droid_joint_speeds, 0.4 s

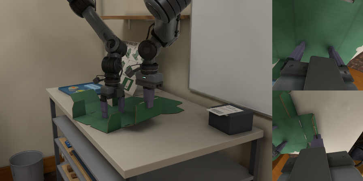R joints 26 42 -66 97 -66 -44 116, 320 -205 96, 0 2 -100, 14 -99 -2, 2. L joints 50 2 -118 69 -49 -27 75, 291 1 15, 0 1 -100, -99 -15 0, 84. Torso joints 707. Base. Camera -342 -995 422, 59 77 -25, 79 -61 -1

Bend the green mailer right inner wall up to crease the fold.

[0.08, -0.16, -0.02, 0.06, -0.37, -0.22, 0.39, 0.62, 0.00, 0.00, 0.00, 0.00, 0.00, 0.00, 0.00, 0.11, 0.000, 0.000, 0.000, 0.000]
